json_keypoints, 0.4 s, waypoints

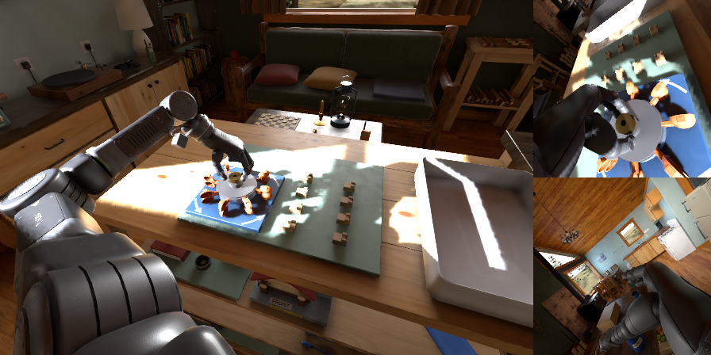R 363 -353 601, 100 3 -9, 5 -97 23, 96, tips 15 -12 123, 21 106 124, 4 106 125, -13 107 122, -28 104 102. L 353 546 89, 0 -1 -100, -78 63 0, 36, tips 15 -22 124, 24 -72 125, 6 -73 125, -10 -41 61, -21 -40 55. Base. Head 49 38. Camera 76 66 531, 49 59 -64, 75 -66 -4
{"right": {"points": [243.4, -356.3, 611.7, 360.1, -296.6, 587.4, 365.7, -409.3, 614.6], "thumb": [14.9, -12.0, 123.1], "index": [21.1, 105.7, 124.2], "middle": [3.9, 106.3, 125.3], "ring": [-12.5, 106.7, 121.6], "little": [-28.2, 104.4, 102.2]}, "left": {"points": [353.2, 546.4, 208.8, 331.1, 563.1, 88.8, 374.5, 528.3, 88.9], "thumb": [15.5, -21.9, 123.9], "index": [24.1, -72.2, 125.0], "middle": [6.4, -72.8, 125.0], "ring": [-9.8, -41.1, 60.7], "little": [-21.4, -39.8, 54.7]}, "base": [0.0, 0.0, 0.000], "head": [0.849, 0.657]}

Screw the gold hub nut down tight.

{"right": {"points": [242.8, -356.2, 611.8, 359.4, -296.4, 587.6, 365.1, -409.1, 614.7]}, "left": {"points": [353.8, 546.0, 206.9, 328.7, 565.0, 86.9, 377.6, 525.5, 86.9], "thumb": [15.5, -17.9, 123.9], "index": [24.3, -76.4, 125.1], "middle": [6.4, -75.9, 125.0], "ring": [-9.8, -40.0, 65.1], "little": [-21.4, -38.8, 59.1]}, "base": [-0.1, -0.1, 0.000], "head": [0.847, 0.657]}
